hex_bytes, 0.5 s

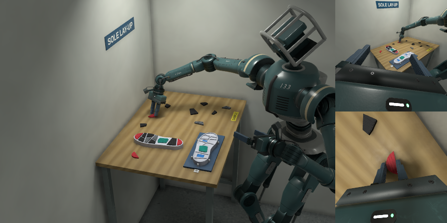R -121 1154 2067, -23 95 -22, -66 1 75, 27. L 280 839 1312, -60 7 80, 78 31 55, 110. Base. Camera 1179, -2 49 87, 100 4 0

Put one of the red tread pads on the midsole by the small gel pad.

83A7FC755800800800C90800800800800800800000800800800
